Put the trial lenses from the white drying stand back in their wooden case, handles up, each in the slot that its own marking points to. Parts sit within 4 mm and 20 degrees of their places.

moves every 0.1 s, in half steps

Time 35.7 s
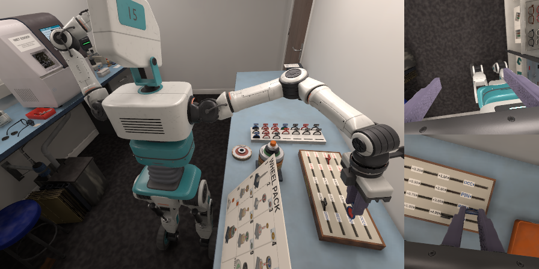C538 R600640325518598496487498401025e573569403 L414565500500600500598500480128e354526465

R487554467505522498500e510554469
R494550484503512499500
R498540495500504500500
R500526500
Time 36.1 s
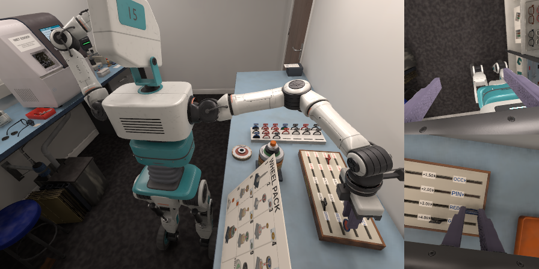C538 R599650322519598496479500402025e574577398 L414565500500600500598500480128e354526465

hold
hold
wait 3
R498504504
R496508503
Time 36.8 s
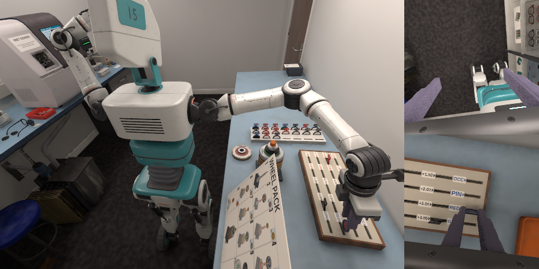C538 R599650322519598496479500402025e574577399 L414565500500600500598500480128e354526464

R497510501
R499512502
R500514500
R500512500
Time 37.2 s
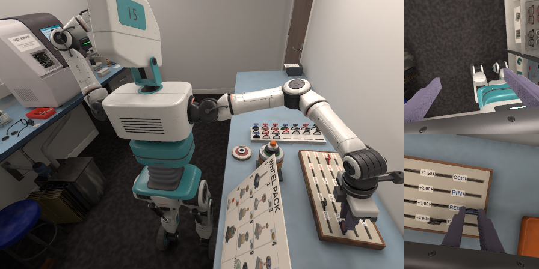C538 R599653322519598496479500402025e574577399 L414565500500600500598500480128e354526464

R500512500
R500510500
R500510500
R500512500
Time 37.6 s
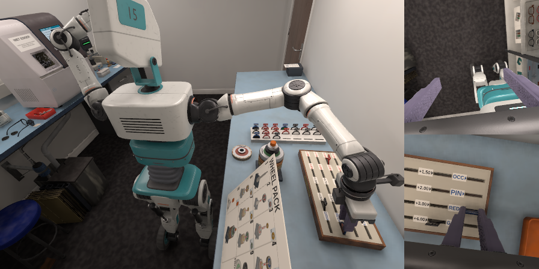C538 R599655322519598496479500402025e574577399 L414565500500600500598500480128e354526465

R500512500
R500508500
hold
hold
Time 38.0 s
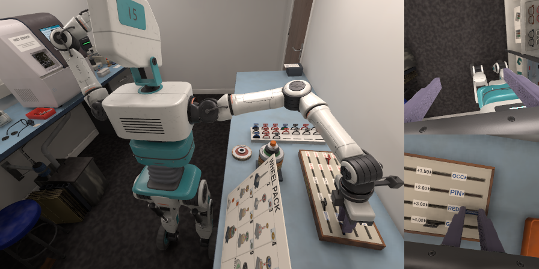C538 R599657322519598496479500402025e574578398 L414565500500600500598500480128e354526465

R500500500500500500511
hold
hold
hold
hold
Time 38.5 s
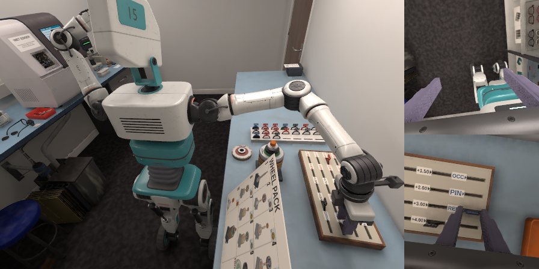C538 R599657322519598496479500402036e574578398 L414565500500600500598500480128e354526465

R500482500
R500458500500498500500
R499444520501492498500
R495444551503482499500
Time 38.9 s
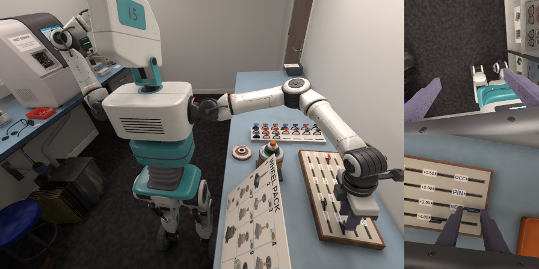C538 R599650324519598497482500402036e574575400 L414565500500600500598500480128e354526465

R493458579503476499500
R491480596504472497500
R491494605505468498500
R491500607506466501500
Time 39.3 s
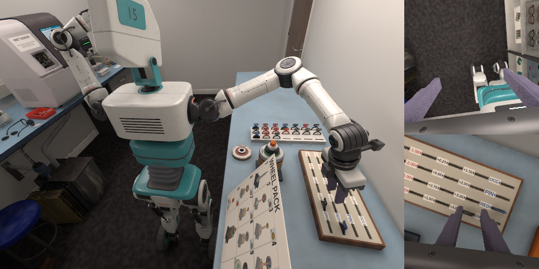C538 R597644344521598503503503400036e570561414 L414565500500600500598500480128e354526464

R491498607507464503500
R489494606509464504500
R489494606509462504500
R489494606509460504500
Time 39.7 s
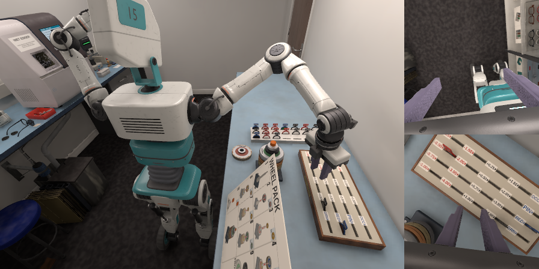C538 R594643368517598514530508405036e564553427 L414565500500600500598500480128e354526464

R489494606506458505500
R488498603504458506500
R486504602504458506500
R486506602503456504500
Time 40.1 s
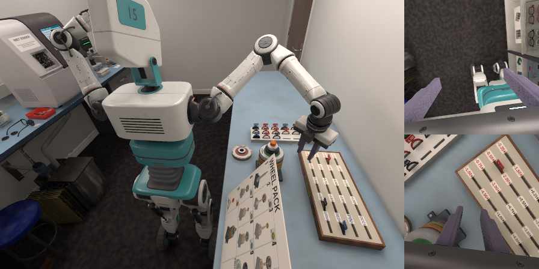C538 R591643391507598520559512420036e556549440 L414565500500600500598500480128e354526464

R484506601499456502500e452484552
R484506601498458499500
R484504601499458497500
R484502601498458495500
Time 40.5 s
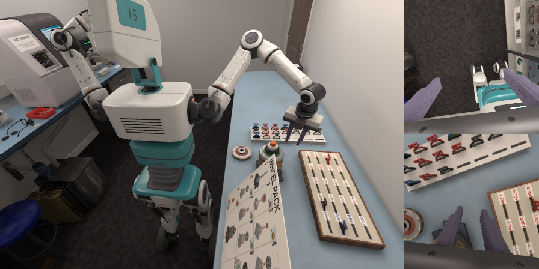C538 R588644413501598520582511444036e544546453 L414565500500600500598500480128e354526464

R485500599497460492500
R485500599498462490500
R486508589500466491500e442496536
R488518574499472493500e459500525
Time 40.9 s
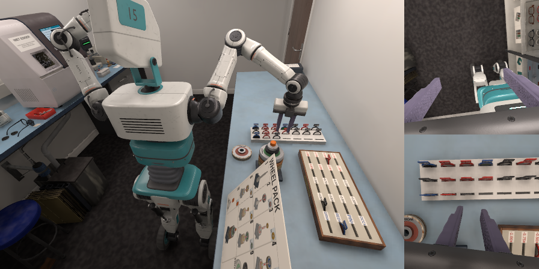C538 R584645435502598518595504470036e530546464 L414565500500600500598500480128e354526464

R492530549501478494500e479506516
R496536527501484494500e498510508
R498528513502490496500
R500512504
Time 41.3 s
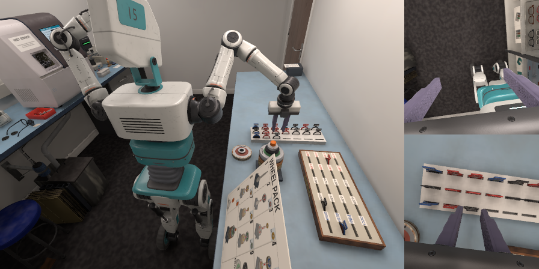C538 R583651443503598519599500483036e527547467 L414565500500600500598500480128e354526464

hold
R500498500500500500500
hold
R502512501
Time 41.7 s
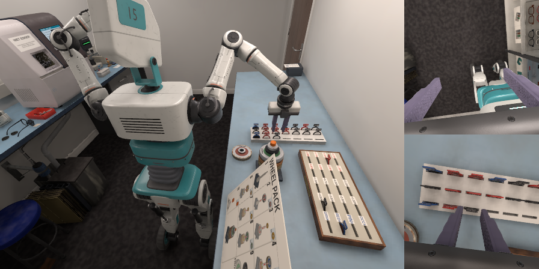C538 R583652443503598519599500483036e527547467 L414565500500600500598500480128e354526465

R502530501
R502534501
R500526500500500500464
R500516500
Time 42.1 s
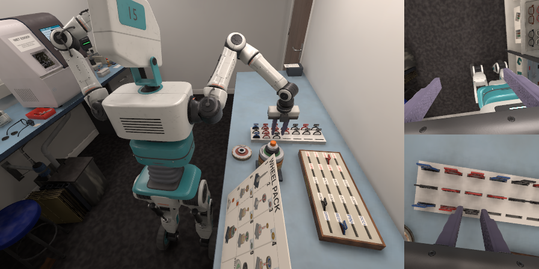C538 R583658443503598519599500483036e531550467 L414565500500600500598500480128e354526465

hold
hold
hold
R500484500
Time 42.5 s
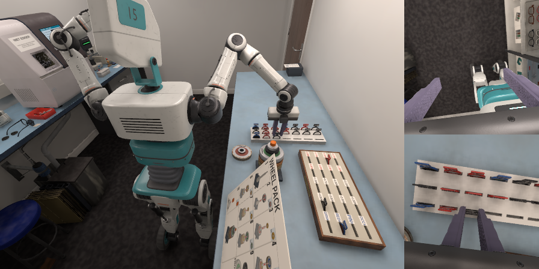C538 R583659443503598519599500483025e531550467 L414565500500600500598500480128e354526465

R500460500
R501436498500504500500
R501420494499510502500
R510422474499520502500
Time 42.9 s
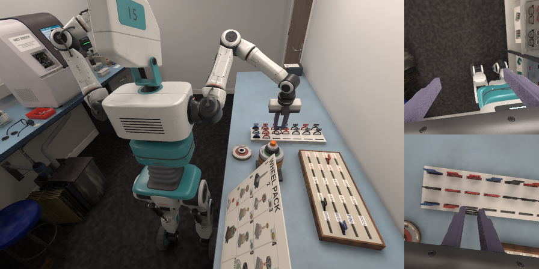C538 R584646442504598519598500479025e525546467 L414565500500600500598500480128e354526465

R522432446501530503500
R531452422502538505500e537482465
R537470409501544503500
R537482405499546502500
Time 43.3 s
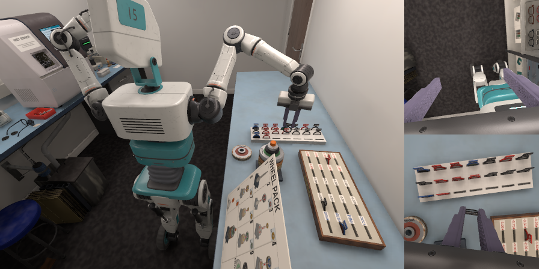C538 R590634426507598518588503453025e531542460 L414565500500600500598500480128e354526465

R536488402500548500500
R538494403501550498500
R539496401499552497500
R539498401496552498500
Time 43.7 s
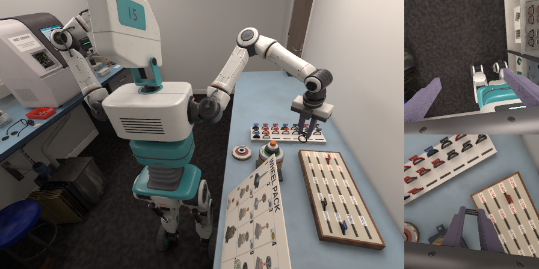C538 R598632405513598515564503423025e544545451 L414565500500600500598500480128e354526465

R541500402496554498500e550518457
R542502400496554498500
R540504399496552498500
R536508402496552498500
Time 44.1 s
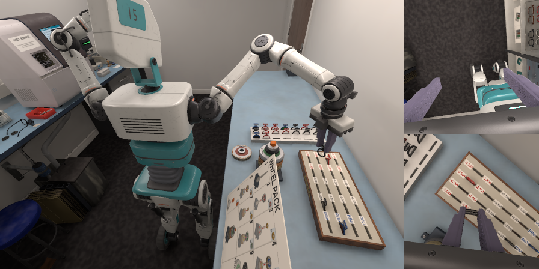C538 R607632382517598506528501404025e556550441 L414565500500600500598500480128e354526465

R534512403499550497500
R531520408499546497500
R527534417498540499500
R520546441498534499500
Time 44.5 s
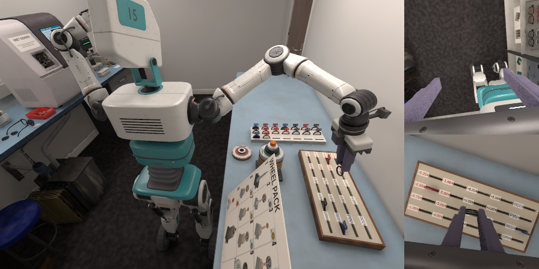C538 R614637362518598499493500400025e566558428 L414565500500600500598500480128e354526465

R511554468499526497500
R504552487498516499500
R500544496
R500528500
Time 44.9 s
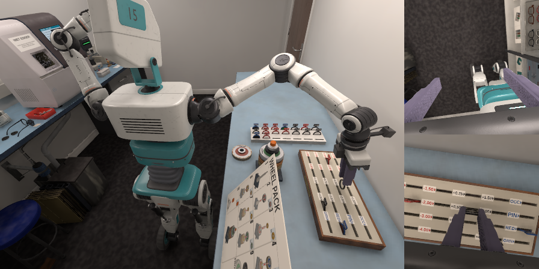C538 R616648357518598496479500402025e569563425 L414565500500600500598500480128e354526465

R500512500
hold
hold
R499500502
R500504500
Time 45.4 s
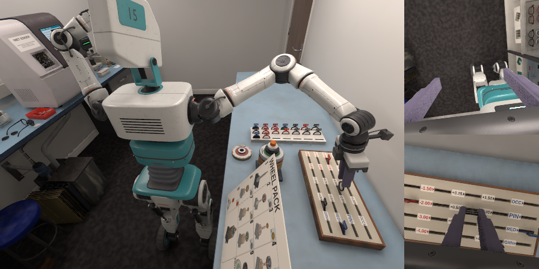C538 R616650358518598496479500402025e570564425 L414565500500600500598500480128e354526464

R499508497
R499512497
R500512500
R499510502
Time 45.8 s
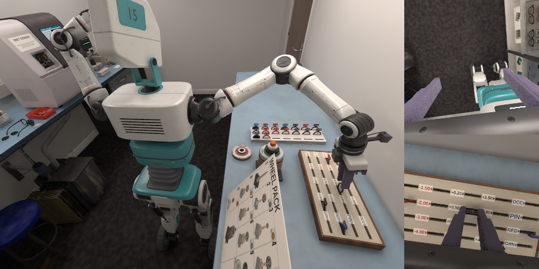C538 R616652357518598496480500402025e570564424 L414565500500600500598500480128e354526464

R500510500
R500512500
R500512500
R500510500
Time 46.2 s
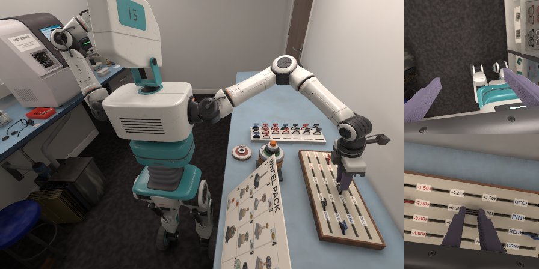C538 R616655357518598496479500402025e570565424 L414565500500600500598500480128e354526464

R500510500
R500512500
R500510500
hold
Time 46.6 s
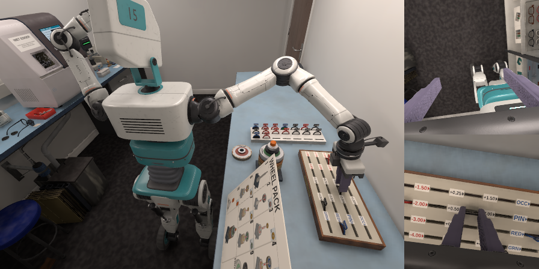C538 R616657357518598496479500402025e571566423 L414565500500600500598500480128e354526464

hold
hold
R500500500501502498511
hold
R500500500500500500500
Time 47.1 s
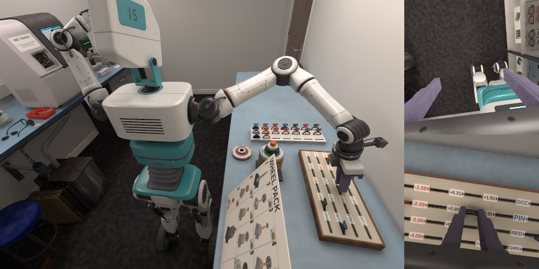C538 R616657357519598496479500402025e571565423 L414565500500600500598500480128e354526464

hold
hold
hold
R500488500
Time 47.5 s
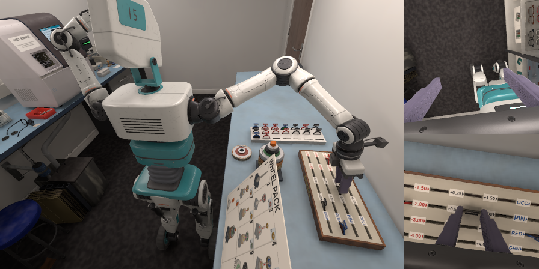C538 R616657357519598496479500402036e571566423 L414565500500600500598500480128e354526464

R500464500500498500500
R503446508501490503500
R507440526503478504500
R515446547503466504500
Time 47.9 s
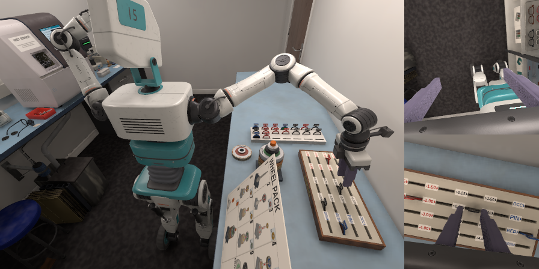C538 R616647360518598498487501401036e569563425 L414565500500600500598500480128e354526464

R519462567502458505500
R524476583500452504500
R526484593500446504500e482478529
R526488597500444504500
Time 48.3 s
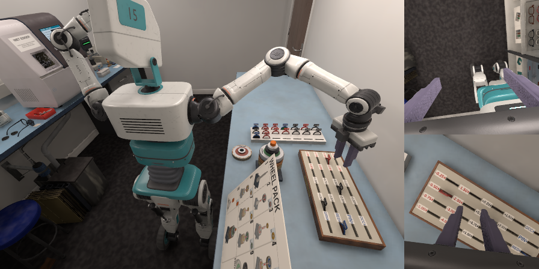C538 R621640377514599504524501403036e565558431 L414565500500600500598500480128e354526464

R524488598502444501500
R521490599503444499500
R520492601504444497500
R520498601504446497500
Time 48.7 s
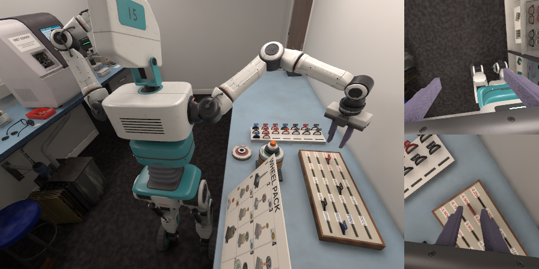C538 R626638400511599511563502422036e561555438 L414565500500600500598500480128e354526464

R520502601504450495500
R520506601504454495500
R523508600502456496500
R524510598501458498500e499510511
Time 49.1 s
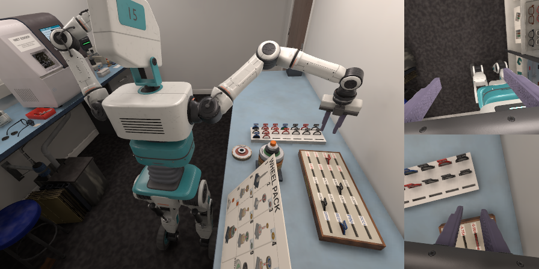C538 R631639422508598516587501450036e559556443 L414565500500600500598500480128e354526464

R523516595503460499500
R522524584503466499500
R519536567501474498500
R513542546501480498500
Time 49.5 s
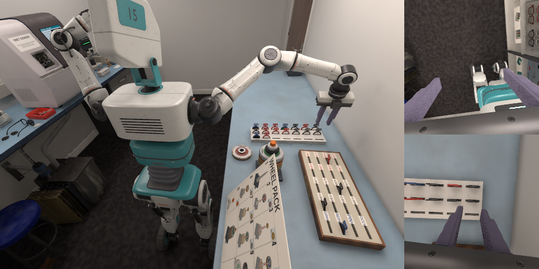C538 R635645441504598518597501475036e561562445 L414565500500600500598500480128e354526464

R507542523501484498500
R505534509501490498500
R503516504501496498500
hold
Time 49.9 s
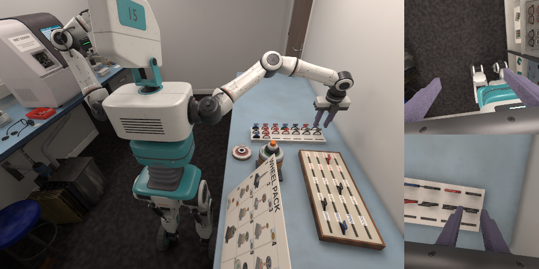C538 R636652444503598519599500483036e563566445 L414565500500600500598500480128e354526464

hold
hold
R501518498
R499532497
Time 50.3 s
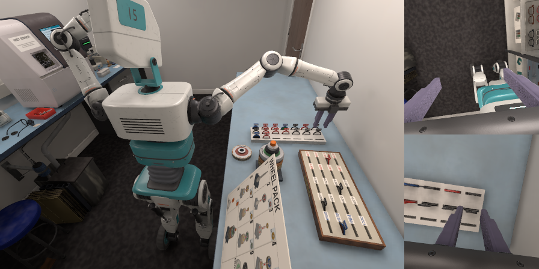C538 R636653444503598519599500483036e563566445 L414565500500600500598500480128e354526464

R499532497
R500522500500500500464
R500512500
hold
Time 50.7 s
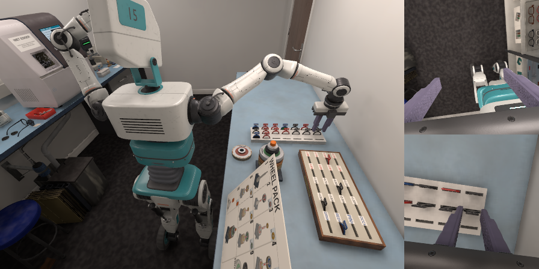C538 R636658444503598519599500483036e564569445 L414565500500600500598500480128e354526464

hold
hold
hold
R500494500
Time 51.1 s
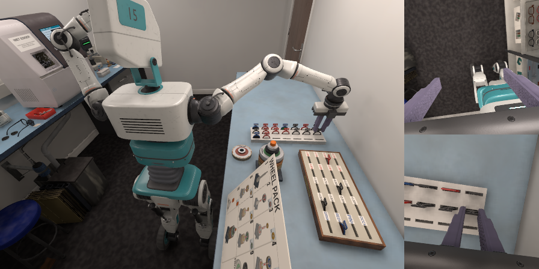C538 R636659444503598519599500483025e564569445 L414565500500600500598500480128e354526464

R500474500
R500452500
R499430497500506500500
R499418488499514502500
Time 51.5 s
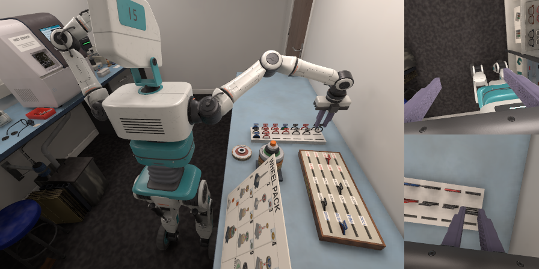C538 R636649443504598519598500481025e562564445 L414565500500600500598500480128e354526464

R494424462501524503500
R492440434501534503500
R489460412501542503500
R489476404501544503500e499474475
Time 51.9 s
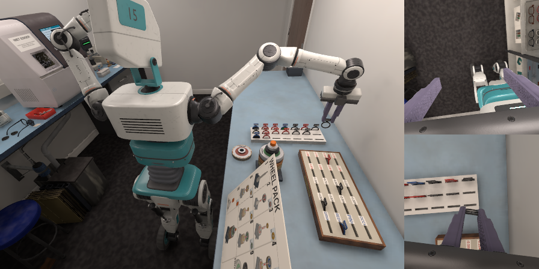C538 R635635430507598518591501458025e560557442 L414565500500600500598500480128e354526465

R486486400501546503500e501480474
R485492397499550502500e502488479
R488496396498552499500
R488498396498552499500
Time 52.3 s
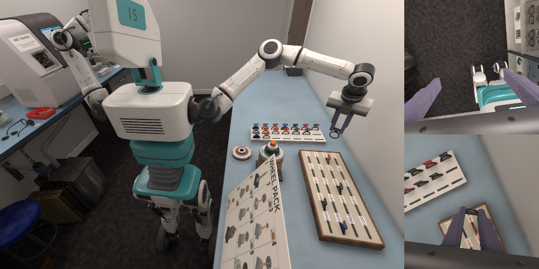C538 R632632407513598515568502427025e560553437 L414565500500600500598500480128e354526465

R488498396498552499500
R489500395498552499500
R491502395498554499500
R488506396496554500500
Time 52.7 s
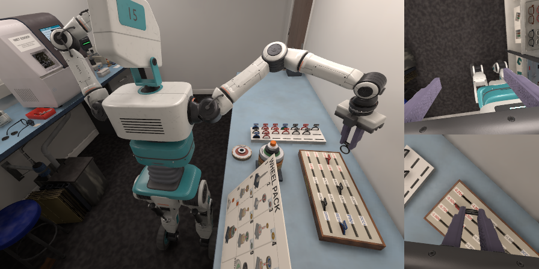C538 R629632384518598508533502406025e564555431 L414565500500600500598500480128e354526464

R485510397496550500500
R484516401498546499500
R485528413500544500500
R486540424500540500500
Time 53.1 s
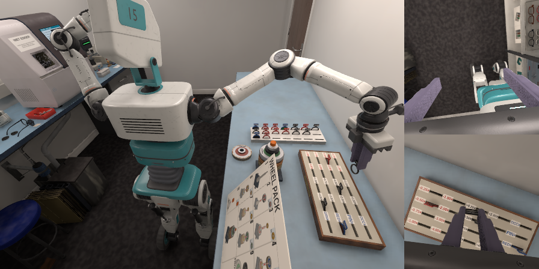C538 R626636363519598500497501400025e569560423 L414565500500600500598500480128e354526465

R490550451498530499500
R494554475498522499500
R500548491500512500500
R499538497
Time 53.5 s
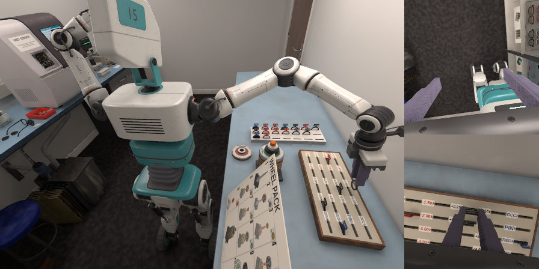C538 R625647355519598496479500402025e571565419 L414565500500600500598500480128e354526465

R500522500
hold
hold
hold
R500502500
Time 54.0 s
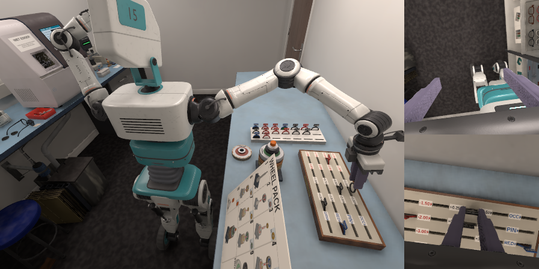C538 R625650355519598496479500402025e572566419 L414565500500600500598500480128e354526464

R497506501
R497508501
R499510502
R500512500
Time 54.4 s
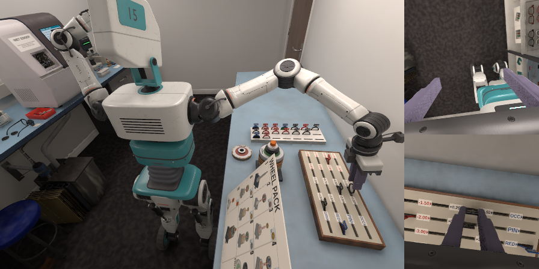C538 R624652356519598497479500402025e572566419 L414565500500600500598500480128e354526464

R500512500
R500510500
R500510500
R500510500
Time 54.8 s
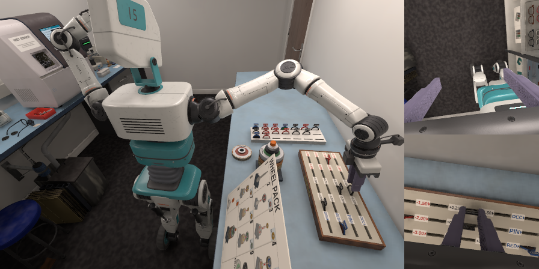C538 R624654355519598497479501402025e572567418 L414565500500600500598500480128e354526464

R500512500
R500512500
R500510500
R500506500
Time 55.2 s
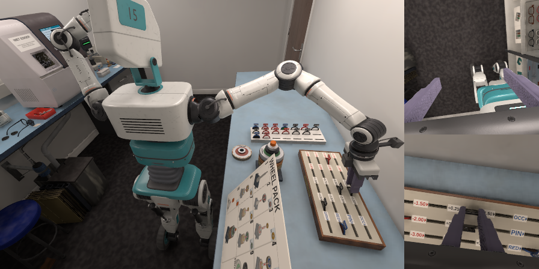C538 R624657355519598497479501402025e572568418 L414565500500600500598500480128e354526464

hold
hold
R500500500498500499511
hold
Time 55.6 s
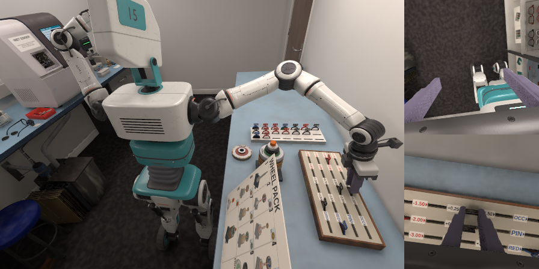C538 R624657355519598496479500402026e572568418 L414565500500600500598500480128e354526464

hold
hold
R500498500
R502478501
R501454503500498500500
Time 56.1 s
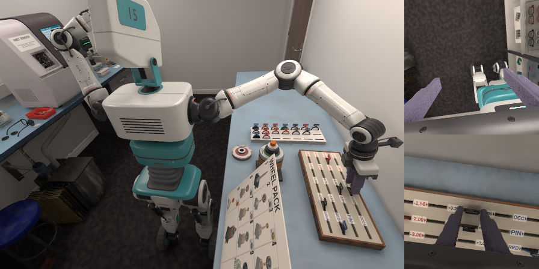C538 R624655355519598496479500402036e572567419 L414565500500600500598500480128e354526464

R498440517499486502500e489472514
R497440534496472503500
R498450559494462504500
R497464579494456504500
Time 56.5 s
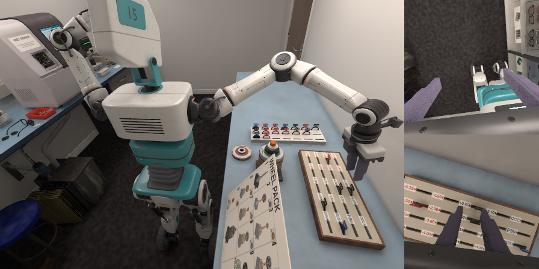C538 R624643363518598497498497400036e568560425 L414565500500600500598500480128e354526464

R499476593495452502500
R499482599496448500500
R499484602496444498500
R501484603499444497500
